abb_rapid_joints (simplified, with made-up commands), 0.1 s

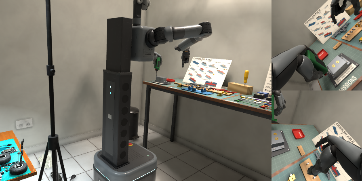R joints 87 68 -94 119 60 -43 57, 583 -75 995, 0 1 -100, 87 49 1, 51, tips 17 1 124, 28 92 125, 6 44 75, -13 41 66. L joints 69 89 -72 125 -118 52 -124, 501 176 980, 5 -1 -100, -98 18 -5, 36, tips 16 -18 123, 26 -70 124, 6 -70 125, -16 -87 121. Torso joints 662. Base. Camera -980 -1182 1135, 65 73 -21, 75 -66 5
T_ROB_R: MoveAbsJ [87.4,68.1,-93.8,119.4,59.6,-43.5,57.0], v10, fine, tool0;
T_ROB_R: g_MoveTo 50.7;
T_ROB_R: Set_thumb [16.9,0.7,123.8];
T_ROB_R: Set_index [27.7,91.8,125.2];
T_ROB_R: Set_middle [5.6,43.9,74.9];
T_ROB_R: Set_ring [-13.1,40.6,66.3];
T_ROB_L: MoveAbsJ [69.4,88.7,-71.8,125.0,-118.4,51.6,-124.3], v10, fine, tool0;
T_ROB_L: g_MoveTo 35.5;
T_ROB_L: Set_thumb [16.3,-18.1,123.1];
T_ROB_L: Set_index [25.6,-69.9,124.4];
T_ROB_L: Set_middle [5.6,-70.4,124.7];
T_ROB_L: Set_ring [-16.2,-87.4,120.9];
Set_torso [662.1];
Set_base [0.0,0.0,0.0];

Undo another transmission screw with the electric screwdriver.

T_ROB_R: MoveAbsJ [87.4,68.0,-93.9,119.3,59.6,-43.4,57.0], v10, fine, tool0;
T_ROB_R: Set_thumb [17.0,0.8,123.8];
T_ROB_R: Set_index [27.9,92.3,124.5];
T_ROB_R: Set_middle [5.6,43.9,75.0];
T_ROB_R: Set_ring [-13.2,40.6,66.4];
T_ROB_L: MoveAbsJ [68.5,87.8,-72.3,124.7,-120.1,51.2,-123.5], v50, fine, tool0;
T_ROB_L: g_MoveTo 20.8;
T_ROB_L: Set_thumb [22.0,-55.1,111.2];
T_ROB_L: Set_index [23.7,-46.3,116.3];
T_ROB_L: Set_middle [5.6,-55.0,119.2];
T_ROB_L: Set_ring [-16.2,-87.1,120.9];
